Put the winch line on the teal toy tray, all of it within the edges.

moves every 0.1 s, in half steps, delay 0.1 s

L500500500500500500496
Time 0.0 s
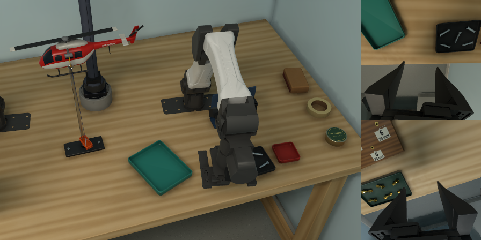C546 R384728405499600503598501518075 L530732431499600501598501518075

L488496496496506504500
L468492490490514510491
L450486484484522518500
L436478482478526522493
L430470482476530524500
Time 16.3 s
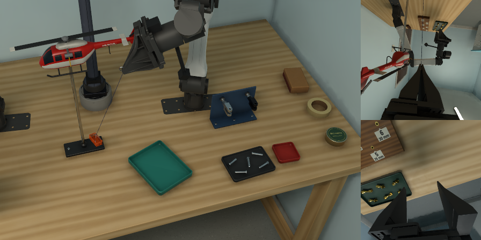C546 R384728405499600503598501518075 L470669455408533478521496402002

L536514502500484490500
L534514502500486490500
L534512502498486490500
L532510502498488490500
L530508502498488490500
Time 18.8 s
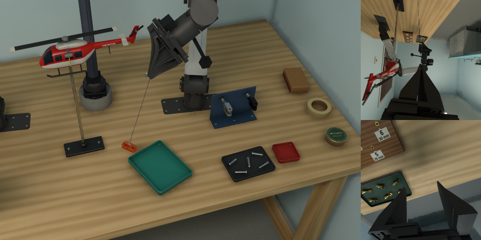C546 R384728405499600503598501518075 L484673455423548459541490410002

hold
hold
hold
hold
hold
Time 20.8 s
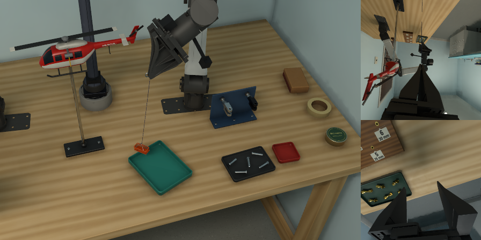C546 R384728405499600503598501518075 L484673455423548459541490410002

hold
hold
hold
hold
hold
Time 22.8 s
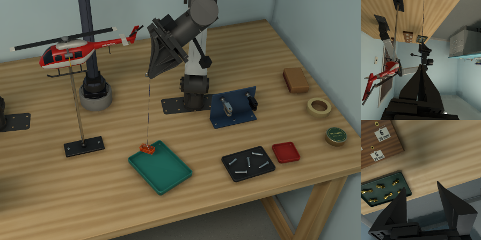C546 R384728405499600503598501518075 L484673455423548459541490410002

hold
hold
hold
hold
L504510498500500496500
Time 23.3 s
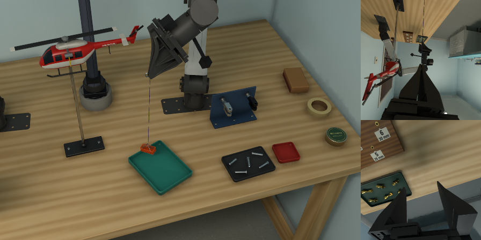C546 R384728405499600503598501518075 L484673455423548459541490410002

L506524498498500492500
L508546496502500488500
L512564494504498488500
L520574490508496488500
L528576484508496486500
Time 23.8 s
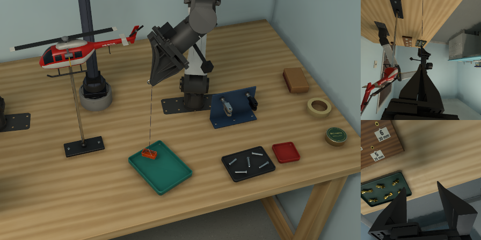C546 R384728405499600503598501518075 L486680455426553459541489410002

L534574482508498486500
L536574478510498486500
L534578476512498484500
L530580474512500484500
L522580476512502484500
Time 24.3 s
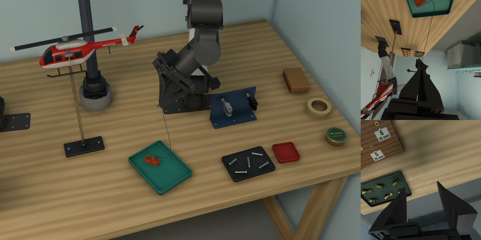C546 R384728405499600503598501518075 L492696451432563463542492409002

L514578476512502484500
L508576474512502484500
L502576472512504486500
L494578472514504486500
L490578474514504488500
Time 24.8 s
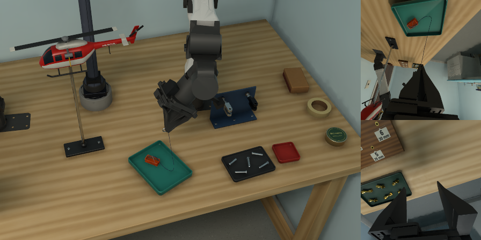C546 R384728405499600503598501518075 L495713446439573470540496408002

L484578476512504488500
L482580480512504490500
L478580486512506490500
L478580494512506490500
L480578502510506490500
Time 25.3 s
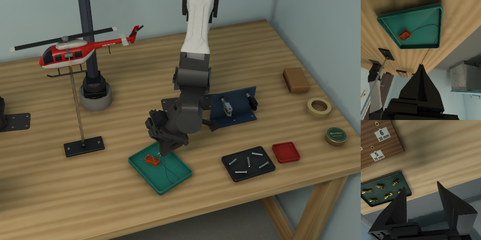C546 R384728405499600503598501518075 L491729440444580479536501407002

L484578510510506492500
L488574516510508492500
L492566518508510492500
L496554518508510492500
L500542516508510492500
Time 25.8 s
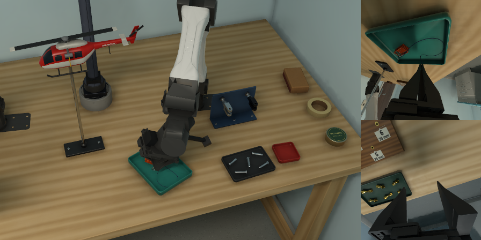C546 R384728405499600503598501518075 L487744441448584487531504405002

L502528512
hold
hold
hold
L500512506502502498510
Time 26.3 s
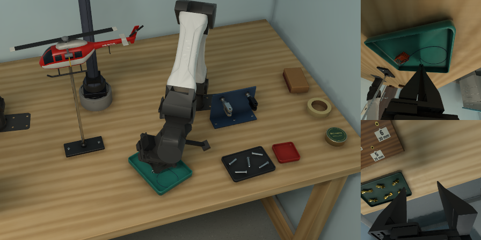C546 R384728405499600503598501518075 L487749443449586491528506404002

hold
hold
hold
L502500502500502498503
L504482496498502498500
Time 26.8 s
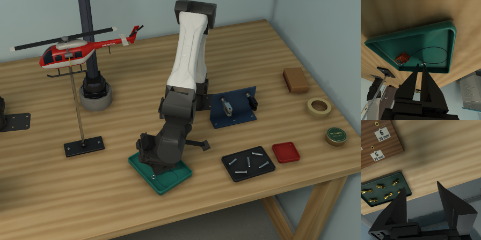C546 R384728405499600503598501518075 L487749443449586491527506404015

L510462496498502500507
L518442494496500502500
L534426496494500504510
L552414500
L564412504494500502508
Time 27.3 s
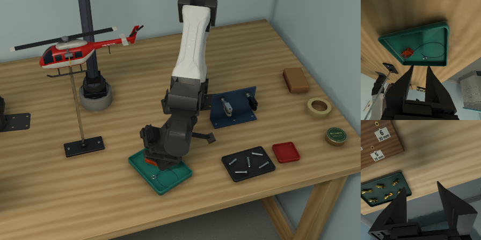C546 R384728405499600503598501518075 L492740444449586492527507404032

L568416508
L562430510
L548446508
L532462506
hold
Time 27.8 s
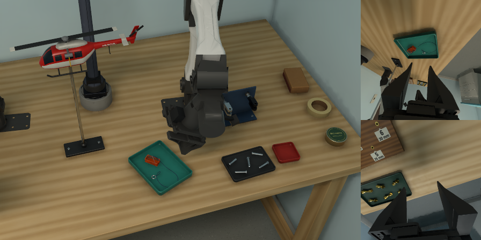C546 R384728405499600503598501518075 L506726446449586492527507404040

hold
L500486496
hold
hold
L500488496
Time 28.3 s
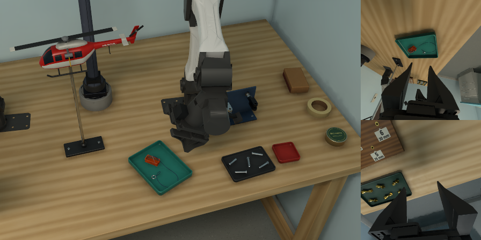C546 R384728405499600503598501518075 L508725446449586492527507404040

hold
hold
hold
hold
hold
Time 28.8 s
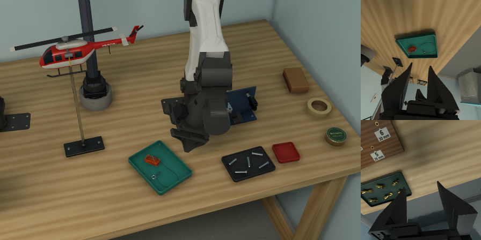C546 R384728405499600503598501518075 L508725446449586492527507404040

done
